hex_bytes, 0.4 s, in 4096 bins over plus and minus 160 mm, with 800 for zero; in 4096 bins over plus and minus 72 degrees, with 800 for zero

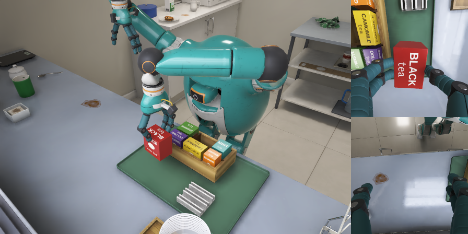R -213 383 1032, 0 100 0, 76 0 -65, 126, tips 0 -75 146, 12 74 147, -12 74 147. L -68 513 629, 0 100 0, -72 0 -69, 49, tips 0 33 145, 12 -33 147, -12 -33 147. Base. Camera 688, -1 59 81, 100 2 0

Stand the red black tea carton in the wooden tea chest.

80080080080080080000080080080080080080080080080099B37A75A8098017B7BAF80080080080080080080080D7FA800800800
